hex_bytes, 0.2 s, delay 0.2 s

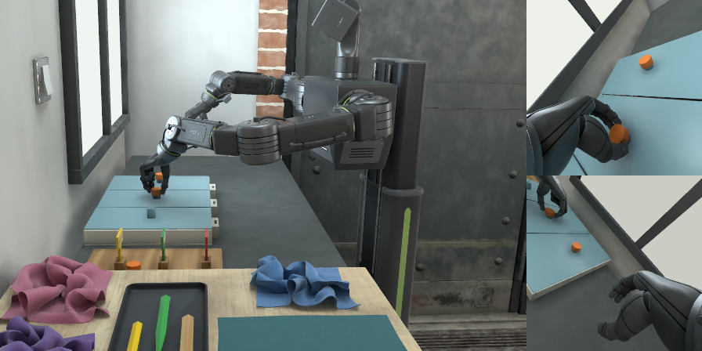R -216 349 1875, 0 100 -1, -93 0 -36, 39, tips 13 13 104, 20 65 105, 6 66 105, -9 34 55, -18 33 50. L -280 433 1506, 0 100 -1, 88 0 -48, 27, tips 12 -19 105, 20 -58 106, 6 -59 105, -8 -35 53, -18 -33 48. Base. Camera 501, 1 25 97, 100 -3 0

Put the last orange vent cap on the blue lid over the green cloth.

8008008008008008008278008008008008008008008008008008008008008008008017FF7E48008008007BF7FF8298008007B78008017B880080080080D7FE80080F800800800
